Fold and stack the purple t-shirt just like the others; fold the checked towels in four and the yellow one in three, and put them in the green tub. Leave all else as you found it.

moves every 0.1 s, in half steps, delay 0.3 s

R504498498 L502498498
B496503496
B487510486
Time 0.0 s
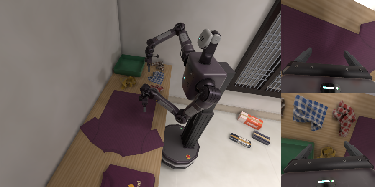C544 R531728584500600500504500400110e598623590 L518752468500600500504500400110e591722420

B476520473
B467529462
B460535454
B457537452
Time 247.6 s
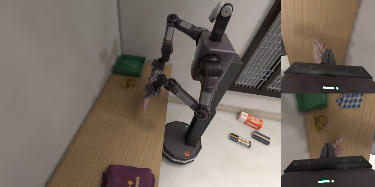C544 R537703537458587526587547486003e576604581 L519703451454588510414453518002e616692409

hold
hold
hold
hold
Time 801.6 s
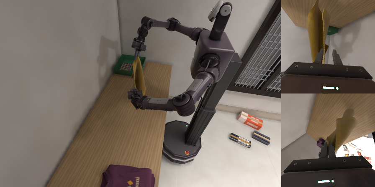C544 R498657511475584451581546537003e576612586 L496702472483533593402499483030e566635372

R496500502502532490500e488482479 L520502495501484502500
R496502502500532489500e491478480 L521504497500484500500
R496502502500532489500 L522504499500482500500
R495500502498532490500e492482482 L525504502500482500500
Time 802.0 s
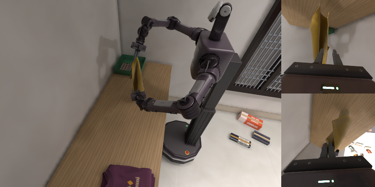C544 R496657511471587460591538517003e575607583 L499704470473533591404499472030e571635368

R494500501498532490500 L526502504500482500500
R494500501499532492500e490486478 L527502506501480502500
R496502502499532492500e493482479 L529502507501480502500
R496500502498532490500 L527502507500482500500
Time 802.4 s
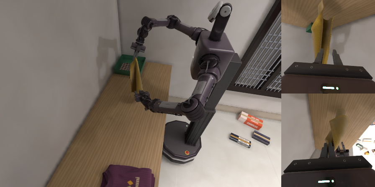C544 R494658511470589467595530494003e573603579 L504705469461533586409500459030e575635366

R495502502498532490500e489488474 L526502508500482500500
R494502501498532490500e490484472 L526502510501482502500
R495500502499532492500e492482473 L523502512501482502500
R496500502497532493500 L523504512500482500500
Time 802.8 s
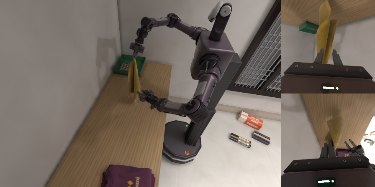C544 R493659511469591474593523470003e572600575 L509706470449532579416499446030e577636365

R496500502494532492500 L521502512500482500500
R495502502492532493500e491496480 L522502514501484502500
R495502502493532494500e495486480 L521502517501484502500
R496500502493532494500 L521502517500484500500
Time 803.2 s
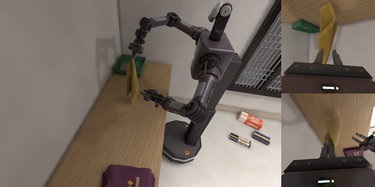C544 R490659511469593479584516448003e570598571 L514707472438532571424499435030e577640366

R496500502493532494500 L521504517500484500500
R496500500492532493500e493498479 L521504521502484499500
R495502502492532493500 L519504522500484500500
R495500502493530494500e493496479 L517502523501486502500e482538532
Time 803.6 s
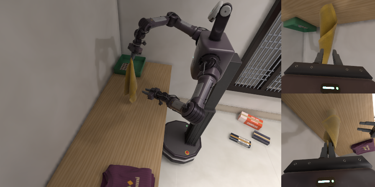C544 R489660511469593482569509428003e569597568 L518708476429531563433499426030e575646369

R496502502493528494500 L517502523501486502500
R496500502496524495500 L514500520500488500500
R501500502497516497500 L510500513500492500500
R503498501497510499500e498496490 L508500507500494500500
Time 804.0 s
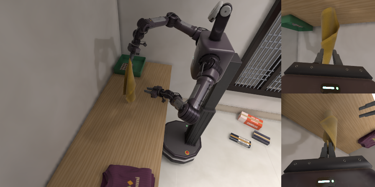C544 R487660511470594484550501413003e568596564 L521709480422531555442500418030e573655376

hold
R503498503500502500500 L503498503
R503500503
hold
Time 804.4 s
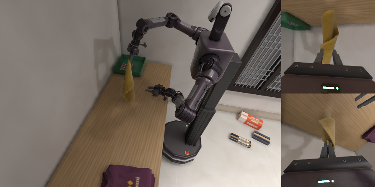C544 R486661511471594485540498408003e568595563 L523709483419531550447500415030e572659379

hold
hold
R503496503 L503498503
R504496505 L502498505
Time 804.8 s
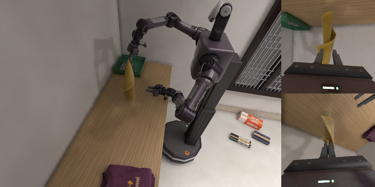C544 R486661511471594485539498408003e568595563 L523709483419531550447500415030e572659379

hold
hold
hold
hold
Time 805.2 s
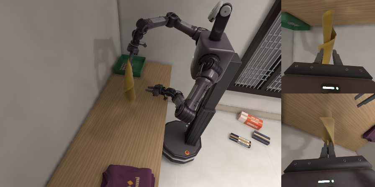C544 R486661511471594485539498408003e568595563 L523709483419531550447500415030e572659379

hold
hold
hold
hold
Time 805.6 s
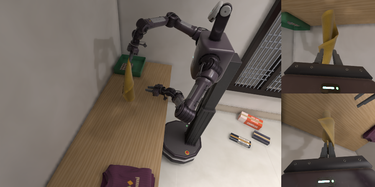C544 R486661511471594485540498408003e568595563 L523709483419531550447500415030e572659379

hold
hold
hold
hold
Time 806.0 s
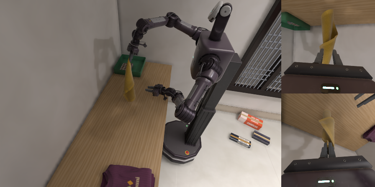C544 R486661511471594485540498408003e568595563 L523709483419531550447500415030e572659379

hold
hold
hold
hold
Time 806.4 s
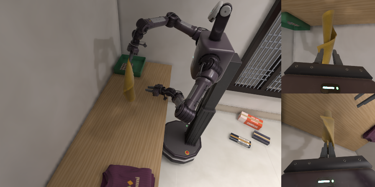C544 R486661511471594485540498408003e568595563 L523709483419531550447500415030e572659379

hold
hold
hold
hold
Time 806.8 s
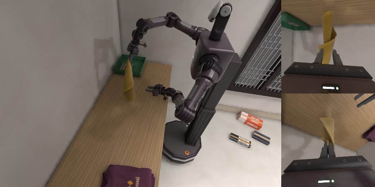C544 R486661511471594485540498408003e568595563 L523709483419531550447500415030e572659379

hold
hold
hold
hold
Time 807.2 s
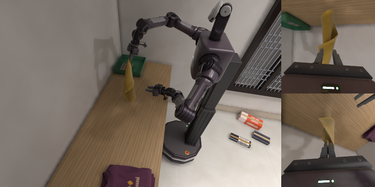C544 R486661511471594485540498408003e568595563 L523709483419531550447500415030e572659379

hold
hold
hold
hold
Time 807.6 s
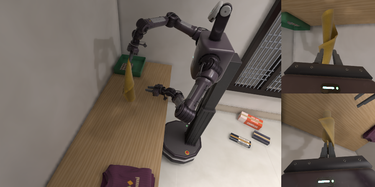C544 R486661511471594485540498408003e568595563 L523709483419531550447500415030e572659379

hold
hold
hold
hold
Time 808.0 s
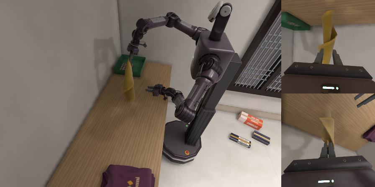C544 R486661511471594485540498408003e568595563 L523709483419531550447500415030e572659379

hold
hold
hold
hold
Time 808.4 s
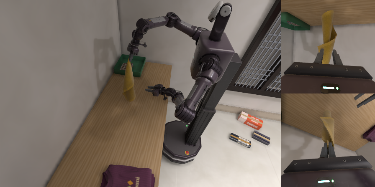C544 R486661511471594485540498408003e568595563 L523709483419531550447500415030e572659379

hold
hold
hold
hold
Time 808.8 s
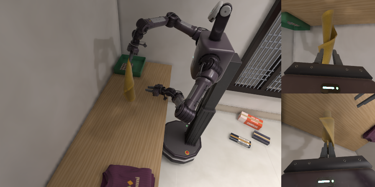C544 R486661511471594485540498408003e568595563 L523709483419531550447500415030e572659379

hold
hold
hold
hold
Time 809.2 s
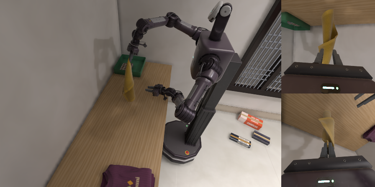C544 R486661511471594485540498408003e568595563 L523709483419531550447500415030e572659379

hold
hold
hold
hold
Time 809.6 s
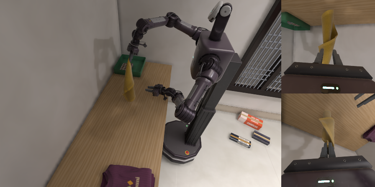C544 R486661511471594485540498408003e568595563 L523709483419531550447500415030e572659379

hold
hold
hold
hold
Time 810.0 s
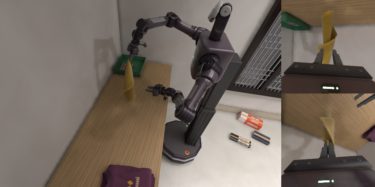C544 R486661511471594485540498408003e568595563 L523709483419531550447500415030e572659379

hold
hold
hold
hold
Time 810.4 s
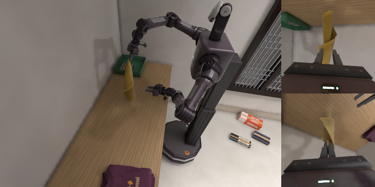C544 R486661511471594485540498408003e568595563 L523709483419531550447500415030e572659379

hold
hold
hold
hold
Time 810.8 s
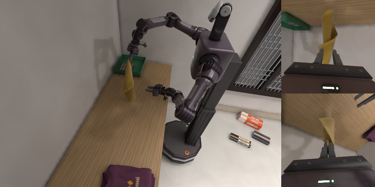C544 R486661511471594485540498408003e568595563 L523709483419531550447500415030e572659379

R503498501498502501500
R502498499496506500500 L503496503500498500500
R503498497493510499500 L502494504500494500500
R502498495493514499500 L502494504500490500500
R501498493490518498500 L500494504498488501500
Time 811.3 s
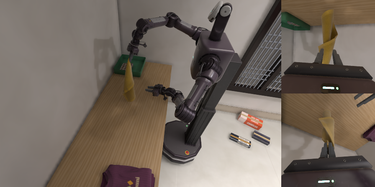C544 R485661511470594485538497407003e568596563 L523709483419531550448500415030e572659380

R500498491488520499500 L500492504500488500503
R500498491487522499500 L498492505500486500500
R501498488486522498500 L498492505499486498500
R500498489486520498500 L499492507499486498500
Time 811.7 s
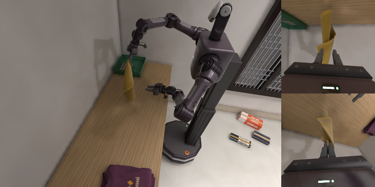C544 R485661509470594482525490404003e568597563 L522708484415531543455500411030e572664383

R500498489488520499500 L498492505500486500500
R500500489488522499500 L496492506500486500500e509530529
R499498487487522499500 L496492506499486498500e515532528
R500496489488522499500 L496492506499486498500e514530531
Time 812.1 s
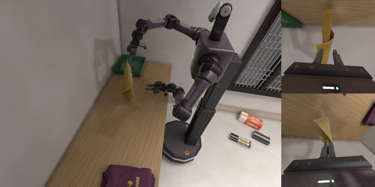C544 R484661507468592478509480402003e567600564 L521706485411532533465500406033e572670390

R500498491488522497500 L496492506500486500500e513530534
R500498489486520498500 L497492508500488500500e514530535
R500498489487520499500 L497492508499488498500e518532536
R499498487488520497500 L497492508500486500500e534538537
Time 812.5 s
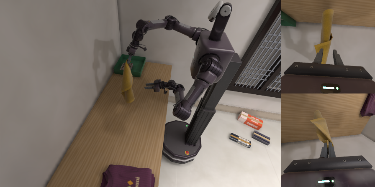C544 R483660504465590475492471405003e567602565 L519705486409533524475501403033e575677397

R501500487487520495500 L496492506500486500500e551542541
R501498487487520495500 L494492507499486498500e555538543
R499496487488520497500 L494492505499486498500e550534548
R499498487487520495500 L493494508500486500500e545530550
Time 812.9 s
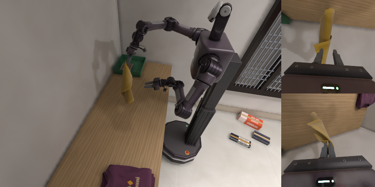C544 R482661501464589472477462410003e566605565 L518704487407534515485501401033e583685405

R499500487487520495500 L492494506500486500500e539524553
R498498486487520495500 L490492507500486500500e535518554
R500498485487520495500 L491492509500486500500e533516558
R500498485487520495500 L491494509499486498500e529512559
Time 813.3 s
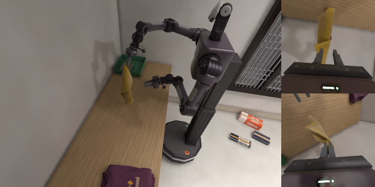C544 R481661498462587469462455419003e565607565 L516702489407536504496501400033e594692415

R500498485487520495500e494522492 L490494507499486498503e524508559
R498496486485520496500e491544489 L488492508500486500500e522504558
R498498486487520495500e490560483 L489494509500486500500e520502559
R499500487489518496500e489560476 L491494509499488498500e513498553
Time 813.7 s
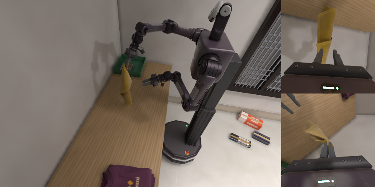C544 R480660495461585466448449431003e565610564 L513701490407537494506500400033e601694428

R500500489490516498500e494552476 L492494506499490498500e509496544
R501500493493510499500e496534482 L495496502500494500500e508496532
R504500494497506497500 L498498501500496500500e510498522
Re498506490
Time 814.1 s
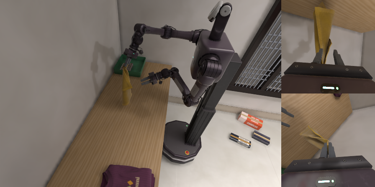C544 R479660492459584464438445444003e563623560 L510700492408537485516500401036e605694440

hold
R502498499
hold
hold
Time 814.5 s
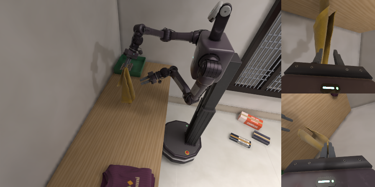C544 R479661491459584463436445446003e563626559 L509700492409538484518500402036e606695443

hold
hold
R505498496 L504498498
L503498497
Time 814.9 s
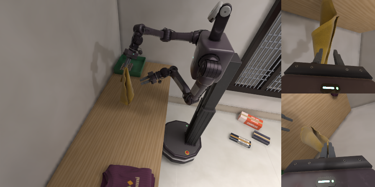C544 R479661491459584463436445446003e563625559 L509700493409538484517500402036e606694443

R503498497
hold
hold
R504498498
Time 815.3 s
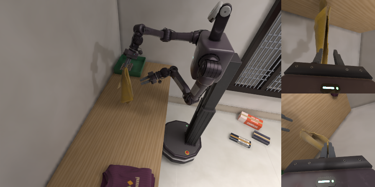C544 R479661491459584463436445446003e563625558 L509700492409537484517500402036e606695442

hold
hold
hold
hold
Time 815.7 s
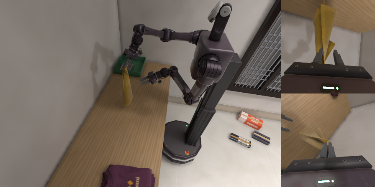C544 R479661491459584463436445446003e563625558 L509700492409538484517500402036e606695442

hold
hold
hold
hold
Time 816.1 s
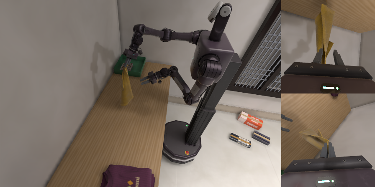C544 R479660491459584463436445446003e563625558 L509700492409538484517500402036e606695442

hold
hold
hold
hold
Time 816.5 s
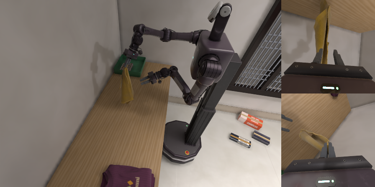C544 R479661491459584463436445446003e563625558 L509700492409538484517500402036e606695442

hold
hold
hold
hold
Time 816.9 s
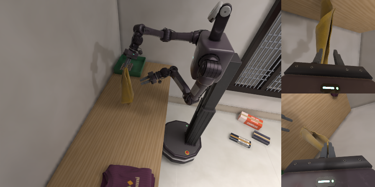C544 R479661491459584463436445446003e563625558 L509700492409538484517500402036e606695442

hold
hold
hold
hold
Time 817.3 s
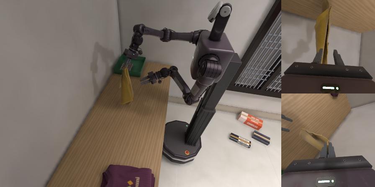C544 R479661491459584463436445446003e563625558 L509700492409538484517500402036e606695442

hold
hold
hold
hold
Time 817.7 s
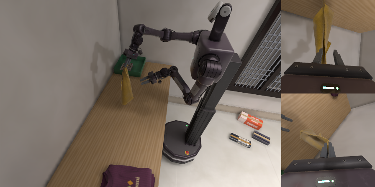C544 R479661491459584463436445446003e563625558 L509700492409538484517500402036e606695442

hold
hold
hold
hold
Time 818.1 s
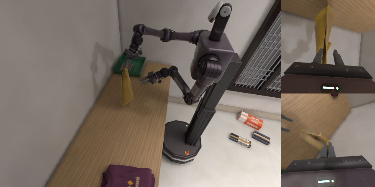C544 R479661491459584463436445446003e563625558 L509700492409538484517500402036e606695442

hold
hold
hold
hold
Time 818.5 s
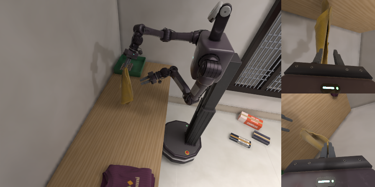C544 R479661491459584463436445446003e563625558 L509700492409538484517500402036e606695442

hold
hold
hold
hold
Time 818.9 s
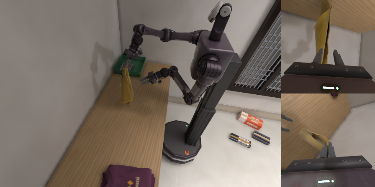C544 R479661491459584463436445446003e563625558 L509700492409538484517500402036e606695442

hold
hold
hold
hold
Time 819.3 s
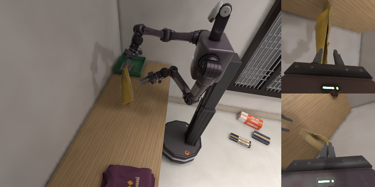C544 R479661491459584463436445446003e563625558 L509700492409538484517500402036e606695442

hold
hold
hold
hold
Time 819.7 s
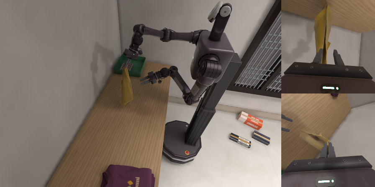C544 R479661491459584463436445446003e563625558 L509700492409538484517500402036e606695442

hold
hold
hold
hold
hold
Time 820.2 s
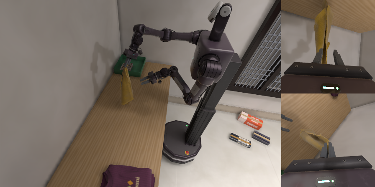C544 R479661491459584463436445446003e563625558 L509700492409538484517500402036e606695442

hold
hold
hold
hold
